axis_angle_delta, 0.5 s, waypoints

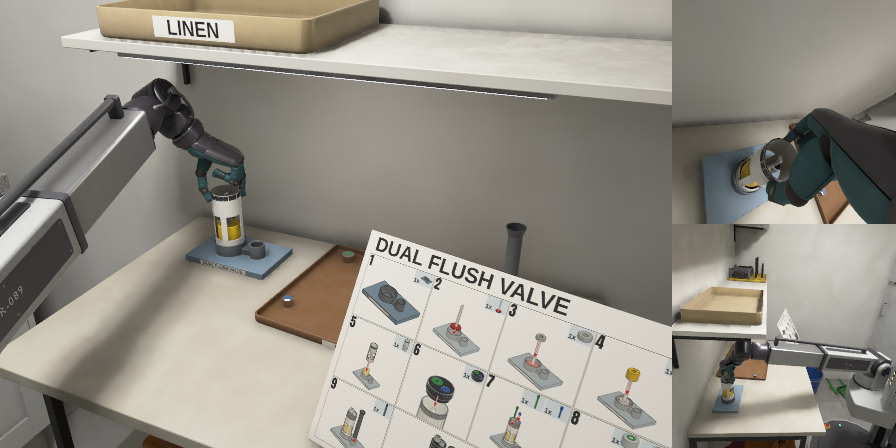R 713 395 146, 0 0 -100, 91 -41 0, 29, tips 11 12 122, 17 79 123, 7 32 70, -8 29 64, -17 31 57. Base. Camera 119 -657 661, 57 69 -44, 76 -65 -1

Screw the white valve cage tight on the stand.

position: -0.1 0.1 0.0; rotation: 0.00 -0.01 -1.00 31.3; gripper: 1.5; thumb: 1.1 1.1 -0.1; index: 0.0 -1.7 -0.2; middle: 0.0 0.0 0.0; ring: 0.0 0.0 -0.1; little: 0.1 0.0 0.1
base: 0.0 0.0 0.0
